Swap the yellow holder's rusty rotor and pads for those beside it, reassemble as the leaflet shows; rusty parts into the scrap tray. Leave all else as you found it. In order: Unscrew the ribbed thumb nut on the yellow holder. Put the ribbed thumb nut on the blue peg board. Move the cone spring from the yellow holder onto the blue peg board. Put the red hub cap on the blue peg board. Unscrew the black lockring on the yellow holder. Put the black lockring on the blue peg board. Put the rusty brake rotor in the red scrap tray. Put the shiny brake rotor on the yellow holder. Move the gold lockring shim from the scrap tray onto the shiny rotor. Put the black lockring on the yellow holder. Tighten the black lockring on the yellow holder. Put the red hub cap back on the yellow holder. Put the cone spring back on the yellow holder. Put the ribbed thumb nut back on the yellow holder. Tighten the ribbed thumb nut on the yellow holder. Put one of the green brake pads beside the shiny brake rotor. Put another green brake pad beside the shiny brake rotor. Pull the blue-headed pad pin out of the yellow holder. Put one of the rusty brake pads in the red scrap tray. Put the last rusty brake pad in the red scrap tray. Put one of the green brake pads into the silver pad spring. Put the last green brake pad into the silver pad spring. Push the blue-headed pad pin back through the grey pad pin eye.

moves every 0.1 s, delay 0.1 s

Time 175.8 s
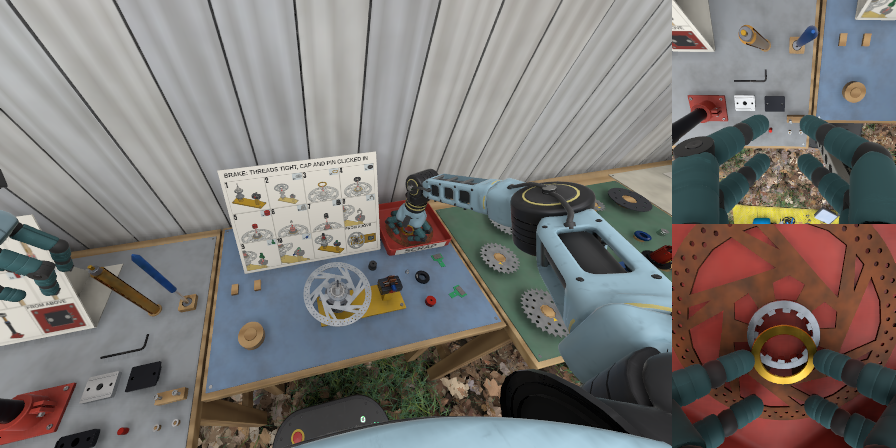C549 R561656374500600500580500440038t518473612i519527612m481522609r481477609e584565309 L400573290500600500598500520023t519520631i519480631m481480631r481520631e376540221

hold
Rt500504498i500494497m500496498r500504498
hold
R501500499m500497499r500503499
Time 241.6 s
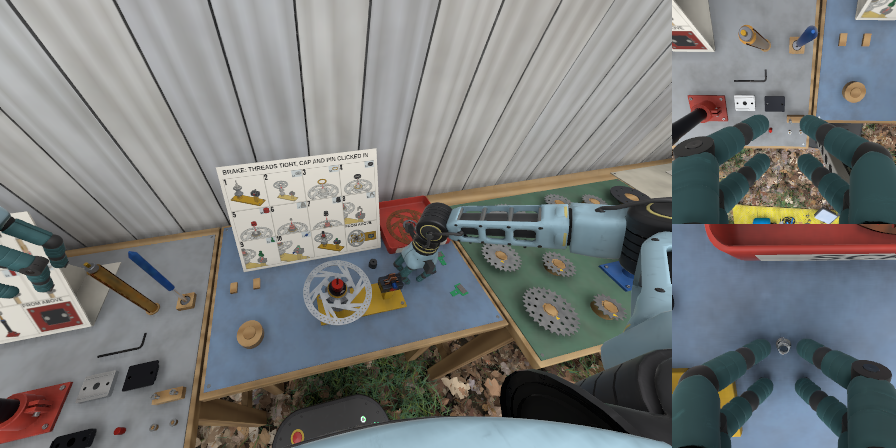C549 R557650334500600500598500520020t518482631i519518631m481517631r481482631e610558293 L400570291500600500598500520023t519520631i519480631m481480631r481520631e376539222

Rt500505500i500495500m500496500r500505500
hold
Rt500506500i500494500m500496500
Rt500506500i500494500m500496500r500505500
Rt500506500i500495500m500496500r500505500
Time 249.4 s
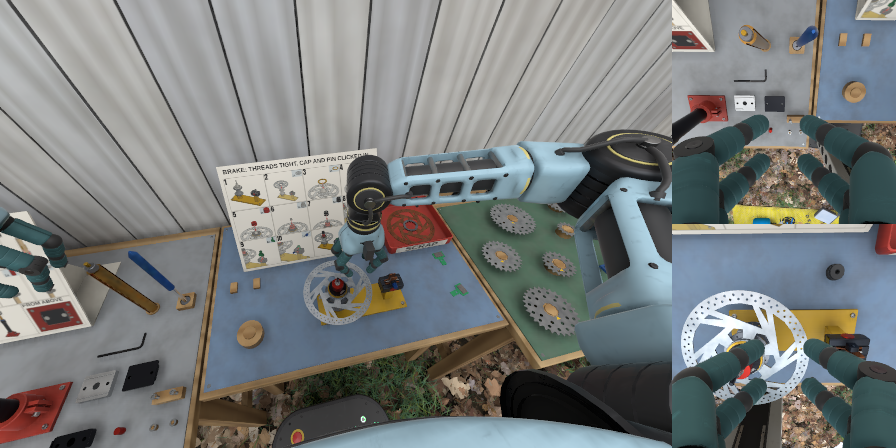C549 R517613322500600499598501520030t518477631i519523631m481523631r481477631e591546308 L400570291500600500598500520023t519520631i519480631m481480631r481520631e376539222

R538552542
R526560527
R515563514
R507554505
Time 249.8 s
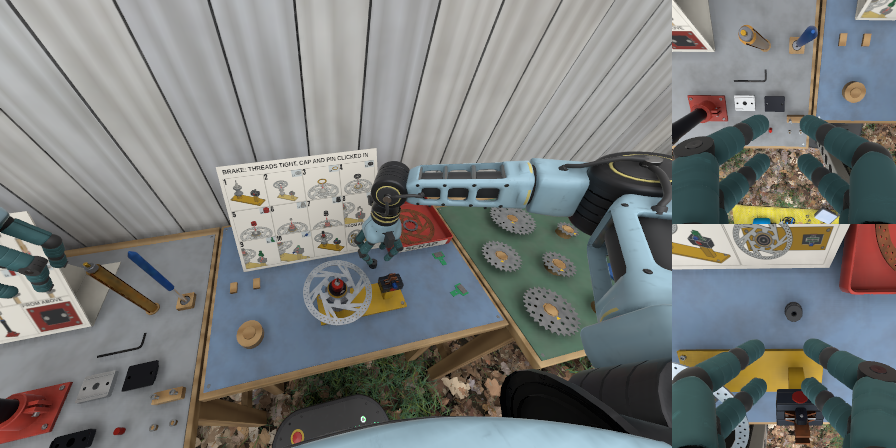C549 R530628337500600499598500520030t518477631i519523631m481523631r481477631e596551305 L400570291500600500598500520023t519520631i519480631m481480631r481520631e376539222

R503535500
hold
hold
R500501499
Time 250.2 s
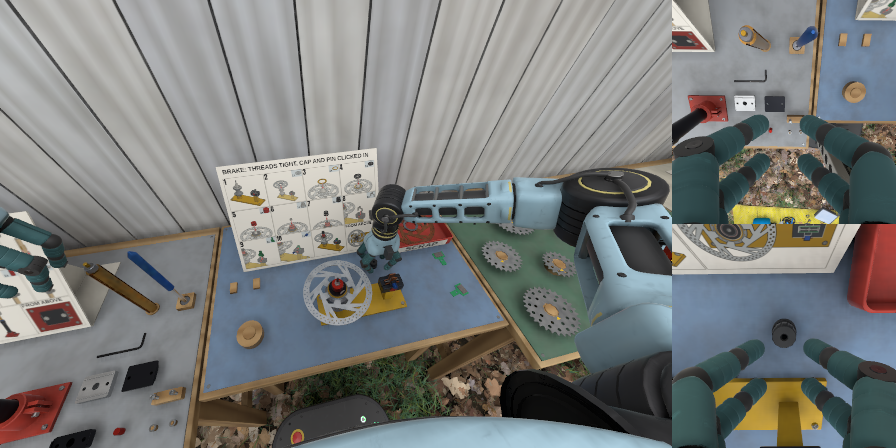C549 R532642338500600499598500520030t518477631i519523631m481523631r481477631e594557306 L400570290500600500598500520023t519520631i519480631m481480631r481520631e376539222

hold
R500501500
R500507500
R501514501
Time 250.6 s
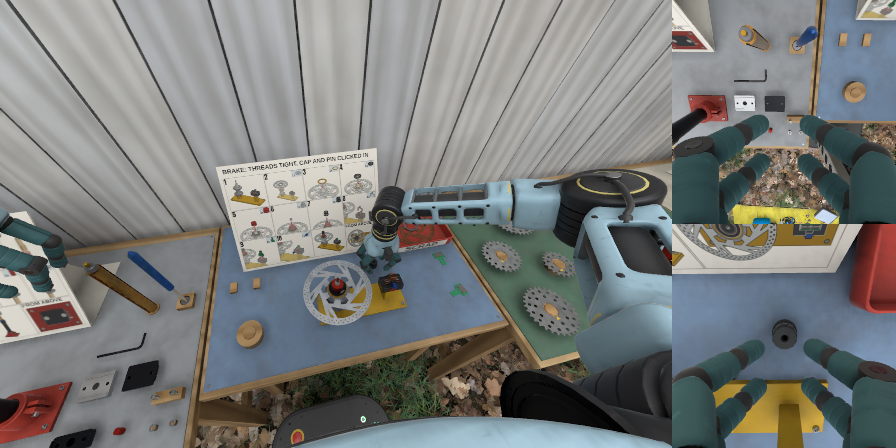C549 R532642338500600500598500520030t518477631i519523631m481523631r481477631e594557306 L400570291500600500598500520023t519520631i519480631m481480631r481520631e376539222

R501517501
R501516500
R500511499
hold
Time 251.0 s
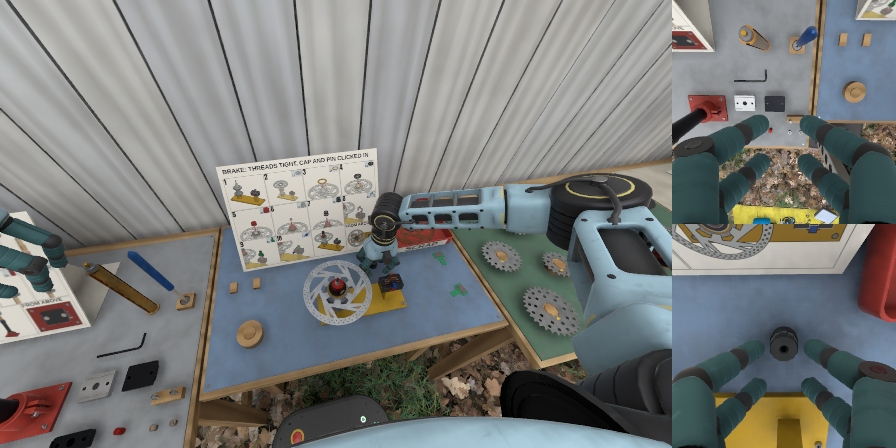C549 R532647339500600499598500520030t518477631i519523631m481523631r481477631e593559306 L400570290500600500598500520023t519520631i519480631m481480631r481520631e376539222

hold
R501500499
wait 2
Rt500505500i500494500m500495500r500505500
hold
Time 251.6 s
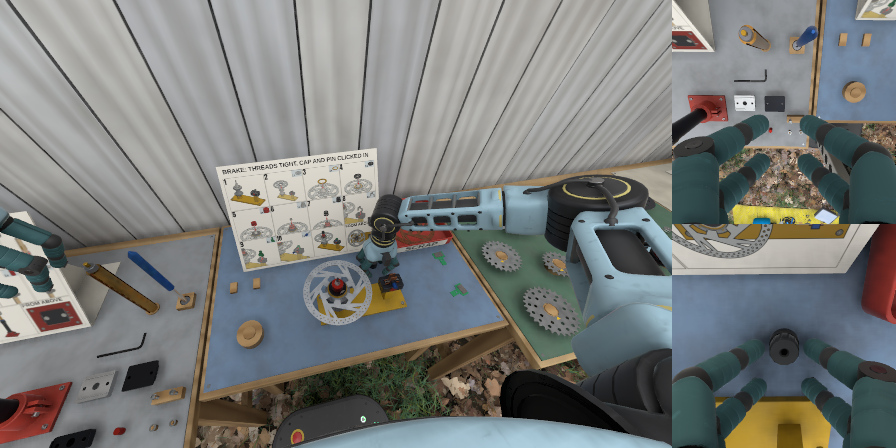C549 R532648339500600500598500520030t518477631i519523631m481523631r481477631e593560306 L400570290500600500598500520023t519520631i519480631m481480631r481520631e376539222

Rt500505500i500494500m500495500
Rt500505500i500494500m500495500r500505500
Rt500505500m500495500r500504500
Rt500500499i500499499r500504500
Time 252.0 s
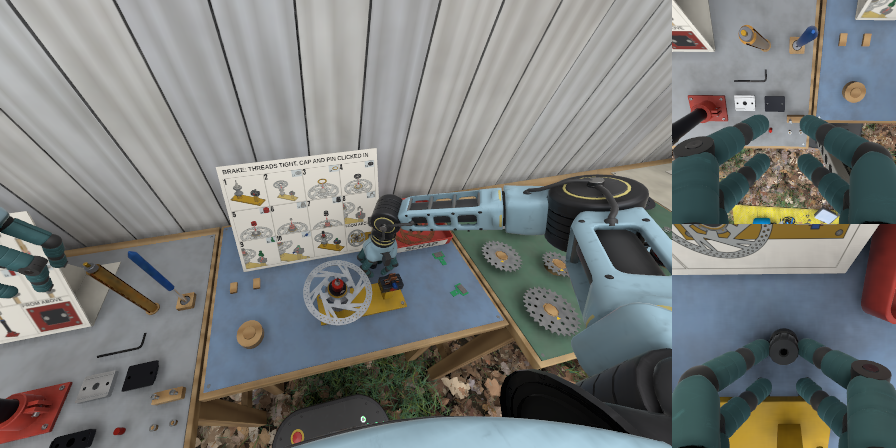C549 R532648339500600500598500520019t518482631i519518632m481518631r481482631e593560306 L400570290500600500598500520023t519520631i519480631m481480631r481520631e376539222

Rt500510496i500483493m500486495r500513495
Rt500519491i500470484m500475486r500525487
R501498499t500523489i500466480m500472482r500528483
R500496499t500521490i500468482m500481488r500520488
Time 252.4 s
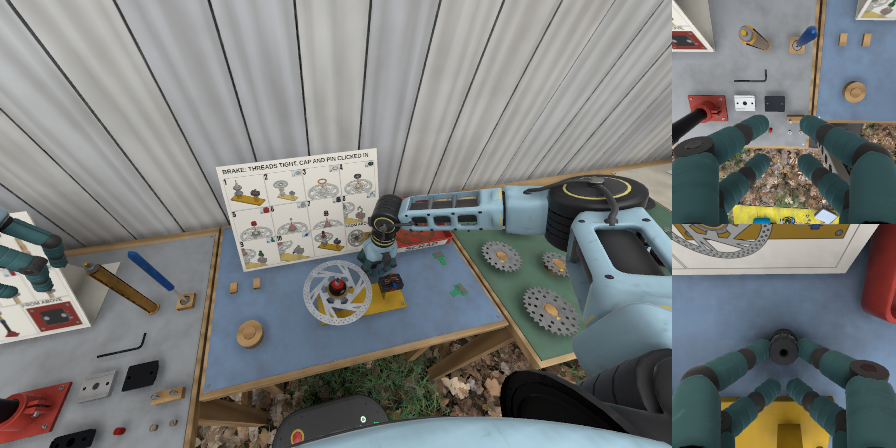C549 R532648339500600500598500520016t518484631i519516631m481506628r481493628e593560306 L400570290500600500598500520023t519520631i519480631m481480631r481520631e376539222

R500493499
R500490499i500468483
R501490500
R501492500
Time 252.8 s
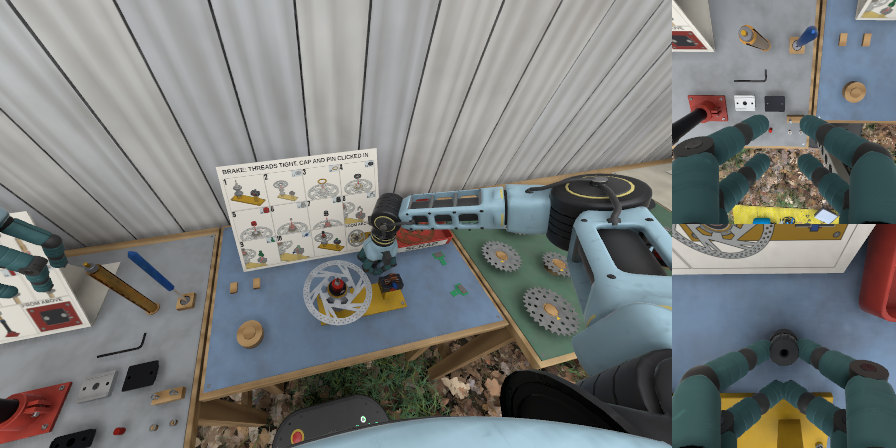C549 R532647339500600500598500520015t518485630i519516631m481505627r481494627e593559306 L400570290500600500598500520023t519520631i519480631m481480631r481520631e376539222

hold
hold
hold
hold
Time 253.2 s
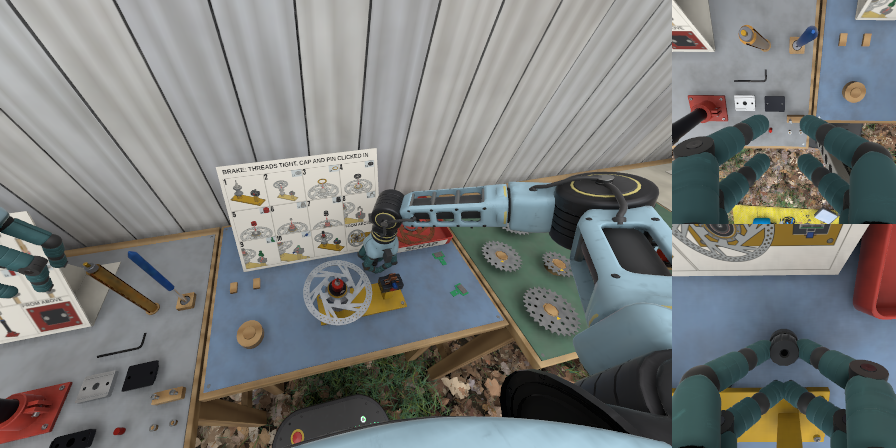C549 R532645339500600500598500520015t518485630i519516631m481505627r481494627e593558306 L400570290500600500598500520023t519520631i519480631m481480631r481520631e376539222

R500477499500499500500m500483490r500518490
R499455497500495500500e508480497
R493443493500479500500e507474498
R487445487500462500500t500520492e501477500
